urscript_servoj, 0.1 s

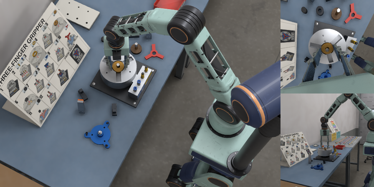R joints 11 35 7 103 -6 42 58, 520 -53 123, 0 0 -100, -86 -50 0, 51. Torso joints 409. Base. Camera 49 682 1849, 17 -35 -92, -89 -47 1
servoj([0.1991, 0.6097, 0.1184, 1.7997, -0.1005, 0.7397, 1.0146])
rq_move(160)
set_torso([0.409])
set_base([0.000, 0.000, 0.0000])

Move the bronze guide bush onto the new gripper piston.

rq_move(136)
